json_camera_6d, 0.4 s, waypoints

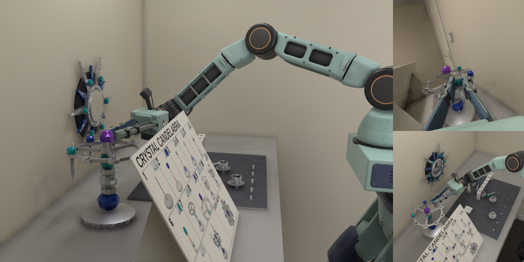R -209 7 1142, -48 23 -84, -88 -14 46, 18. Base. Camera 1268, 2 -97 -23
{"arm": {"position": [-0.209, 0.007, 1.142], "rotation": [0.010, -0.963, -0.271, -0.875, -0.140, 0.463], "gripper": 0.018}, "base": [0.000, 0.000, 0.000]}

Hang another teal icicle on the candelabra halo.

{"arm": {"position": [-0.209, 0.005, 1.140], "rotation": [0.010, -0.963, -0.271, -0.875, -0.139, 0.463], "gripper": 0.035}, "base": [0.000, 0.000, 0.000]}
